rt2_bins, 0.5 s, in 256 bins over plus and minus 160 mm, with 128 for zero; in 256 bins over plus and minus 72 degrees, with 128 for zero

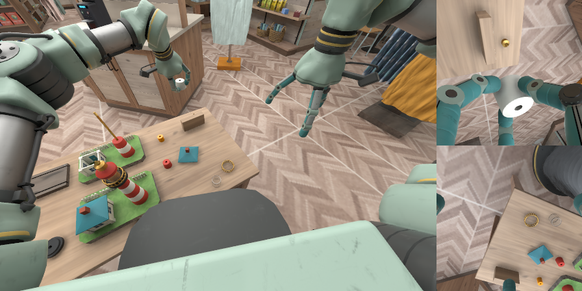R 383 -282 1082, 0 0 -100, -23 97 0, 142, tips 0 -82 147, 71 41 147, -71 41 147. L 693 55 1018, 40 -9 -91, 61 77 19, 31, tips 0 20 146, 16 -10 147, -25 -20 149. Base. Camera 101 -14 1338, 61 -10 -79, -17 -99 0

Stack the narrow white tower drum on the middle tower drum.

0 128 128 128 128 128 128 0 128 128 128 128 128 128 128 128 128 115 202 166 126 128 92 226 128 128 128 128 128 128 128 128 128 128 128 128
